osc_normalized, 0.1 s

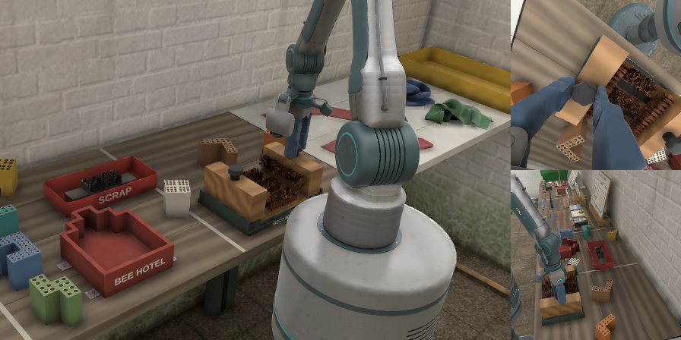R 394 -165 129, -1 0 -100, -33 94 0, 36. Base. Camera -560 900 843, 62 -62 -48, -66 -75 11

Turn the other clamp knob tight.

[0.026, -0.002, 0.000, 0.001, -0.002, -0.359, 0.44, 0.000, 0.000, 0.000]
